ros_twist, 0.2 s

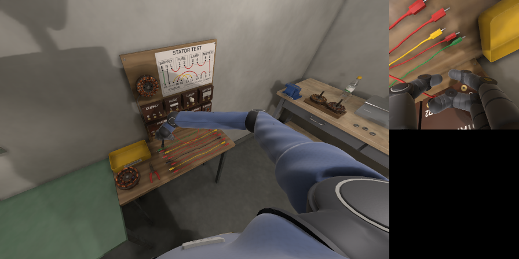R 881 -42 119, 58 8 -81, 29 91 30, 1, tips 0 -37 170, 15 -2 168, -15 -25 119. Base. Head -20 45. Camera 135 -32 930, 66 -23 -72, -34 -94 0

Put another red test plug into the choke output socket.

twist: {linear: {x: 0.007, y: -0.222, z: -0.010}, angular: {x: -0.01, y: -0.06, z: -0.62}}
gripper: {position: 0.001}
thumb: {thumb_x: 0.000, thumb_y: 0.000, thumb_z: 0.000}
index: {index_x: 0.000, index_y: 0.000, index_z: 0.000}
middle: {middle_x: 0.000, middle_y: 0.000, middle_z: 0.000}
cmd_vel: {linear: {x: 0.000, y: 0.000}, angular: {z: 0.00}}
head: {pan: 0.00, tilt: 0.00}
